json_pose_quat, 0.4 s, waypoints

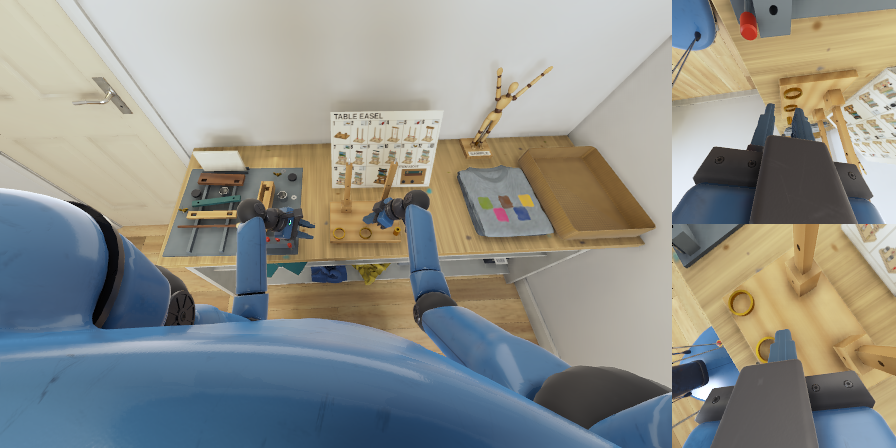R 558 -5 809, 8 57 -82, 98 -17 -3, 0. L 444 183 855, 26 -58 -77, 96 8 26, 27. Base. Camera 94 14 1593, 47 10 -88, 21 -98 0
{"right": {"position": [0.558, -0.005, 0.809], "rotation": [0.204, -0.732, -0.610, -0.224], "gripper": 0.000}, "left": {"position": [0.444, 0.183, 0.855], "rotation": [0.316, 0.667, 0.664, -0.122], "gripper": 0.027}, "base": [0.000, 0.000, 0.000]}

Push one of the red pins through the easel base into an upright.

{"right": {"position": [0.571, 0.003, 0.796], "rotation": [0.209, -0.699, -0.646, -0.225]}, "left": {"position": [0.422, 0.224, 0.856], "rotation": [0.360, 0.559, 0.719, -0.203]}}
